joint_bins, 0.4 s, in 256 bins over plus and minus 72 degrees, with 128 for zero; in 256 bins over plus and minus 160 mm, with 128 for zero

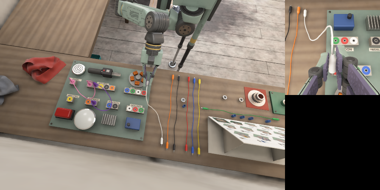R joints 94 96 -54 126 -86 86 38, 644 -180 188, 60 -2 -80, -3 -100 0, 11. Torso joints 566. Base. Camera 932 -192 772, -35 -1 -94, -12 99 4

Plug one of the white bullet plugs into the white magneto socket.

133 112 111 132 105 113 120 19 128 128 128 128
